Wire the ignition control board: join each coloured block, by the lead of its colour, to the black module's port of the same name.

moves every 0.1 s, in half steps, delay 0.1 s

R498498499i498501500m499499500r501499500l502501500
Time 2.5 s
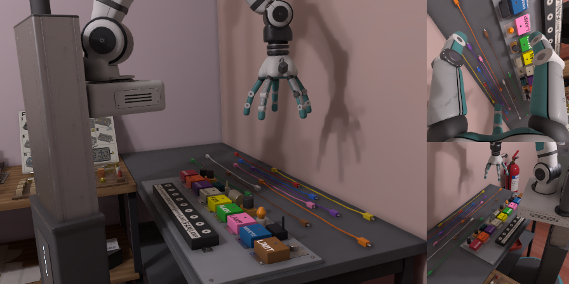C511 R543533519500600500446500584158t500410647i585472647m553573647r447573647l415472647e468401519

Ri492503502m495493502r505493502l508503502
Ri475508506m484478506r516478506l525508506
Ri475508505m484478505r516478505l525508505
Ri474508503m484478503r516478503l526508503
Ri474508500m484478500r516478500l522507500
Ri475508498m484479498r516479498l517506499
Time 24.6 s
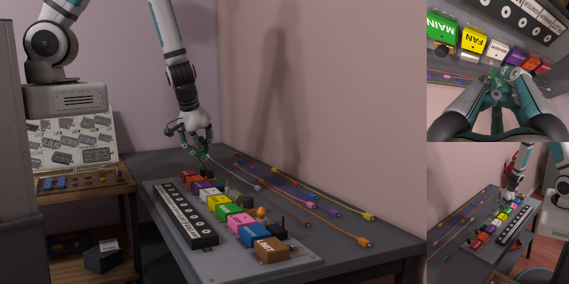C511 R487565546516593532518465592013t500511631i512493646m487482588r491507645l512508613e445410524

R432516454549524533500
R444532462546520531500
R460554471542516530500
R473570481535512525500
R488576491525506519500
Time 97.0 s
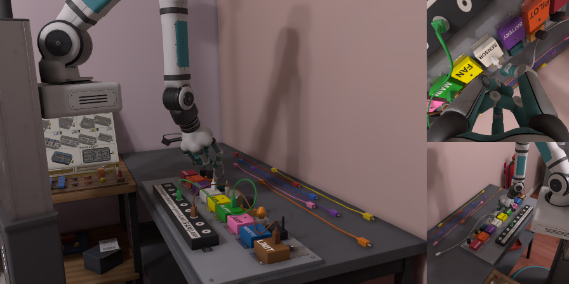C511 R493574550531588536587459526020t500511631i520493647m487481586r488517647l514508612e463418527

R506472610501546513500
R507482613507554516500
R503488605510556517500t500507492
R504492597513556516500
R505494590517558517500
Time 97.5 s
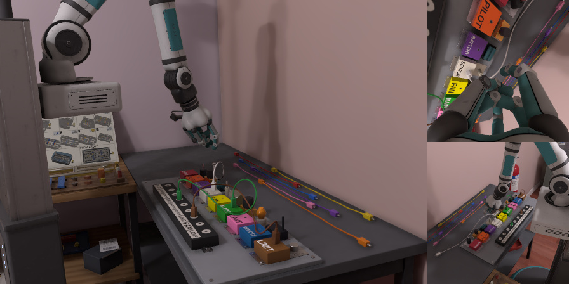C511 R494566577533591524594470484020t500511630i520493647m487481586r488517647l514508612e449411549

R503496583519558518500
R506498578519556518500
R504498575519554518500t500507493
R504498571520554521500
R504496571522552522500
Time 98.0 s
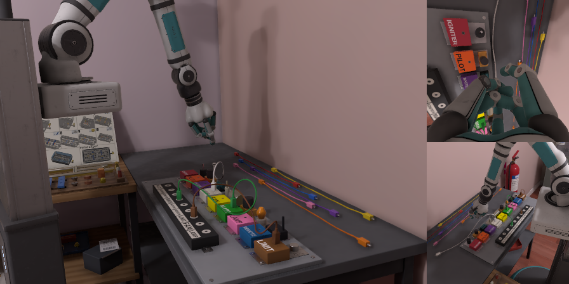C511 R495566600530593521575491435020t500511631i520493647m487481586r488517647l514508612e446414561

R505496569522552522500t500507492
R505498569523552524500
R506498567523550524500
R504498564522550526500
R505498562524550527500
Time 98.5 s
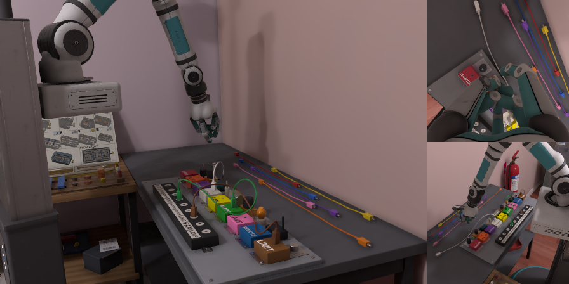C511 R496566619521594527535518408020t500511631i520493647m487481586r488517647l514508612e447419568

R504502560524550527500t500507492
R504504560523548529500
R506504561524546531500
R505506562524546531500t500506492
R506514565524546531500
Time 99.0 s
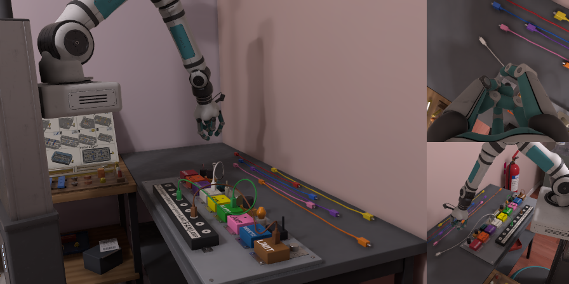C511 R497568636511592539483540410020t500512631i520493647m487481586r488517647l514508612e450425573

R504536564522544532500
R505562558518538531500
R503574540510526523500
R501574520506514513500
R501558509502504505500t500507492
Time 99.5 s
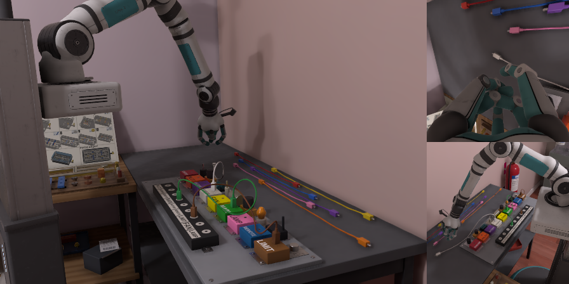C511 R498580653502586550442542430020t500511631i520493647m487481586r488517647l514508612e457441581

R500540506
R499520504
hold
R499498497t500507492
hold
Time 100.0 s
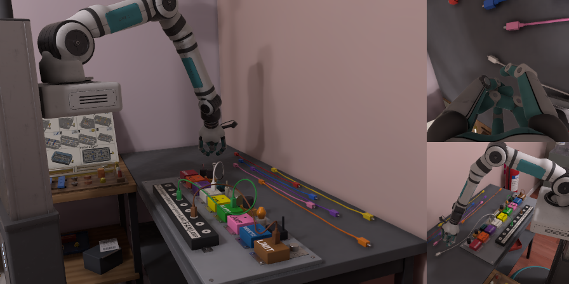C511 R498590655501586551439541432020t500511630i520493647m487481586r488517647l514508612e459449584

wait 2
R501498496
Rt500507493
R500498496
hold
Rt500507492
hold
R499502502502500501500
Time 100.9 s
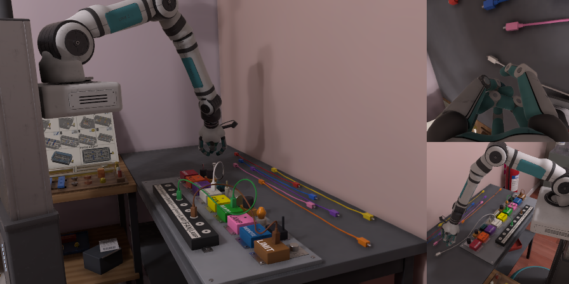C511 R498590655501586551440541432020t500511632i520493647m487481586r488517647l514508612e459449584

R500516515511500500500
R500532532520500499500
R501548546526502500500t500507492
R502552548529502499500
R502550538522502498500
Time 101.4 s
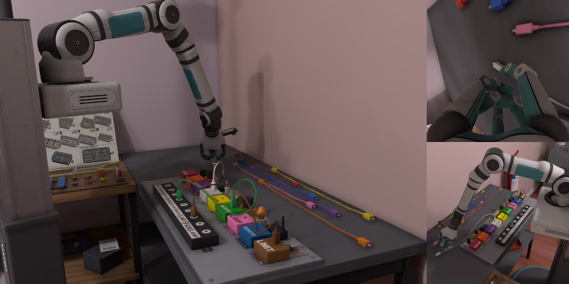C511 R499598663501578563439550439020t500511631i520493647m487481586r488517647l514508612e461459586

R503538525513502499500
R501526513
R500514504
R498504499
hold
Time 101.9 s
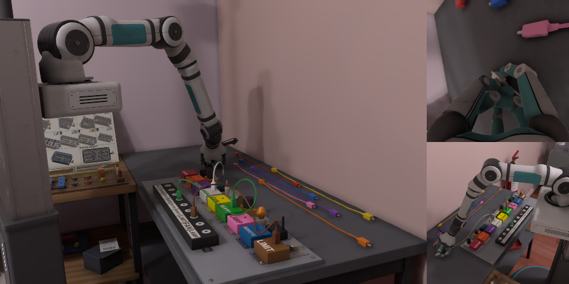C511 R499606669502572569439556444020t500511631i519493646m487481586r488516647l514508612e462472589

Rt500507492i501502500
Rr501502501
Ri488505497r509489496
Ri485506495r511487494
hold
Rt500507492
Ri492505495r508494495
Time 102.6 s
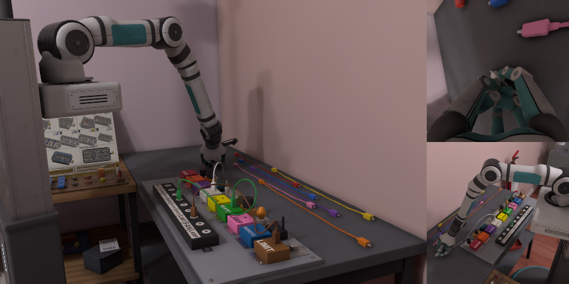C511 R499606669503572569439556444015t500511631i512495646m487481586r492510646l514508612e462472589

hold
hold
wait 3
R499482497
R498464495
R495442485
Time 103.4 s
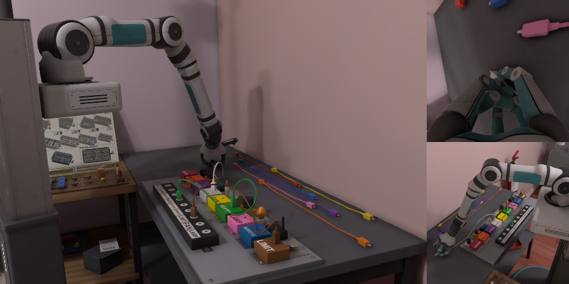C511 R499605669503572569439556444015t500511631i512495646m487481586r492510646l514508612e462471589

R490428470496502499500
R483408457488502493500
R475398443481502488500
R469400427473500483500
R462412416465498480500
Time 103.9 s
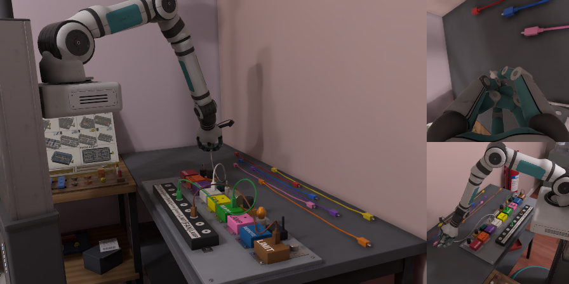C511 R496585660508577563441555441015t500511630i512495646m487481586r492510646l514508612e457447584

R458428406460498477500
R456446394457498478500
R454464389454496480500
R452476384452494481500
R450488383448492484500
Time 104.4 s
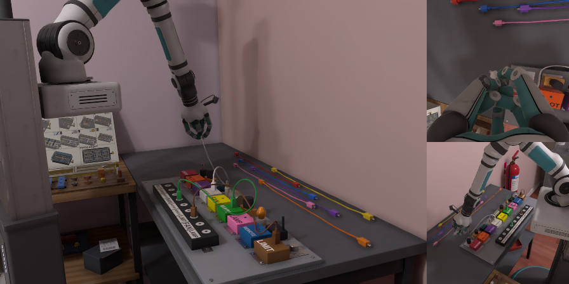C511 R486567634523591533452540422015t500511631i512495646m487481586r492510646l514508612e441420575

R449494380448492486500
R451498381444490488500
R452500382444488490500
R452504384441486491500
R452506384438486493500
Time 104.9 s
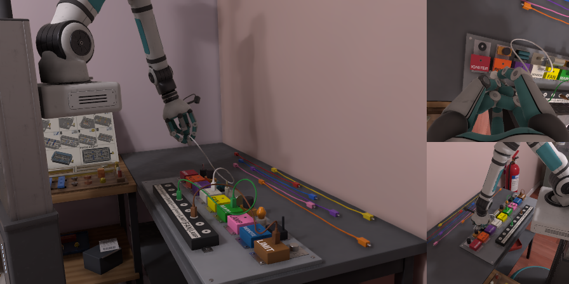C511 R474565603534594491463505407015t500511631i512495646m487481586r491510646l514508612e431413573

R455510387436486494500
R457518392434484497500
R461542405437486501500
R468564423445488502500
R484578455462492504500
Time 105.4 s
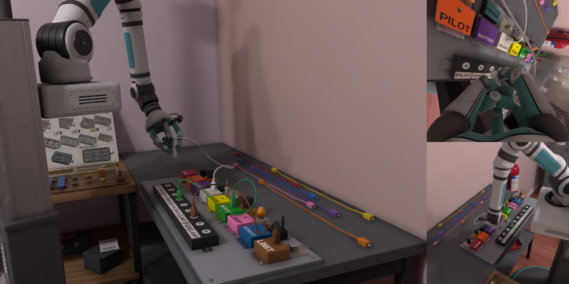C511 R463570573542574448475454415015t500511631i512495646m487481586r492510646l514508612e428424587

R494578483479496504500
R500564496490500503500
R499544497
R499522497500500500500
hold
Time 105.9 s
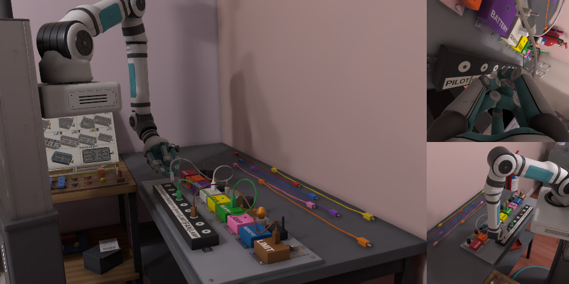C511 R461588567543563435479437425015t500511631i512495646m487481586r492510646l514508612e431446601

hold
hold
hold
R499500497
R498504499501500496500
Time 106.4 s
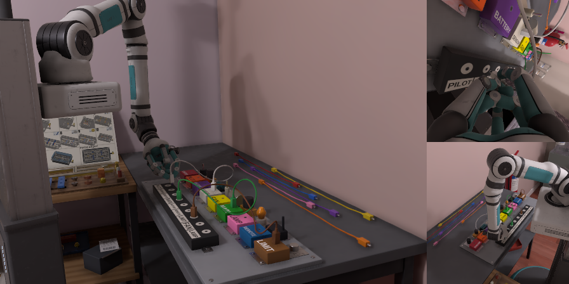C511 R461588567543563435479437425015t500511630i512495646m487481586r492510646l514508612e431447601

R498508499503500493500
R496510499503500493500
R498508495
R499506491501500498500
R500504489
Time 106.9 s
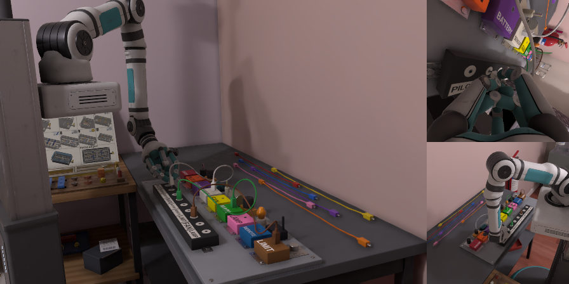C511 R460591567545562436477439424015t500511631i512495646m487481586r492510646l514508612e430450603

R498504488
R499504493
R498506499502500501500
R500506500512500507500
R501506498522500515500
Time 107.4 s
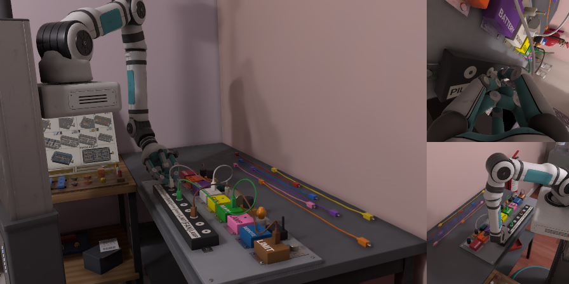C511 R460592566545563437477440423015t500511631i513495646m487481586r492510646l514508611e431451603

R501506496529500520500
R501506496529500520500
R501508496529500520500
R501510496529500520500
R501512496530500521500
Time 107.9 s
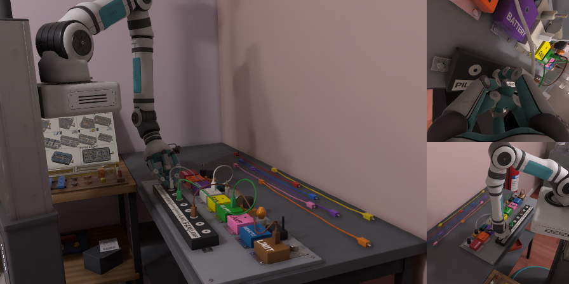C511 R460594566533583455486457411017t500512629i513497646m486481586r493512646l514508611e438441595

R502514494529500520500
R503516497520500514500
R503516499510500508500
R500498500497500497500
hold
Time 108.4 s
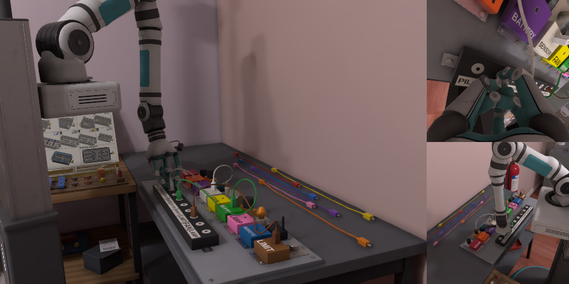C511 R460595566522592468489470405017t500513628i513497646m486482585r494513646l514509611e446436586

hold
R501502498500500500500
R501502498
hold
R501502496
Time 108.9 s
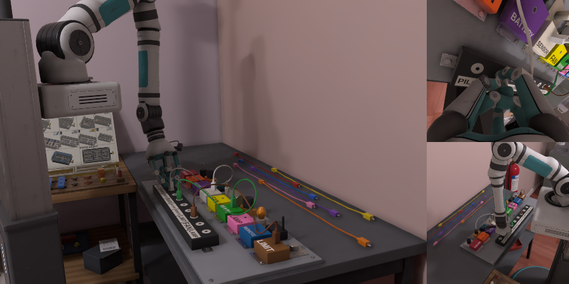C511 R460595566524591466489468406016t500512629i513496646m486482585r493512646l514508611e445436587

R503502493
R503500493
R501496496
R501496498
hold
